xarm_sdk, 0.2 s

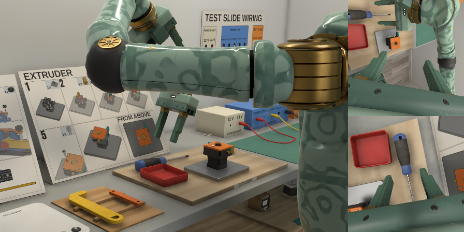R 614 -7 95, 0 42 -91, 100 0 0, 52. L 529 80 319, 1 -69 -72, -25 -70 67, 70. Base. Camera -304 951 450, 66 -71 -22, -73 -69 4
right.set_servo_cartesian([614.0, -7.0, 94.6, 179.8, -24.8, 90.0])
right.set_gripper_position(401)
left.set_servo_cartesian([528.5, 79.9, 319.0, 137.1, -10.5, -10.2])
left.set_gripper_position(541)
base.move(0.0, 0.0, 0.0)

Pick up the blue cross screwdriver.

right.set_servo_cartesian([613.5, -0.1, 71.9, 179.9, -24.8, 90.0])
right.set_gripper_position(371)
left.set_servo_cartesian([528.7, 80.1, 318.8, 137.1, -10.6, -10.2])
base.move(0.0, -0.1, 0.0)
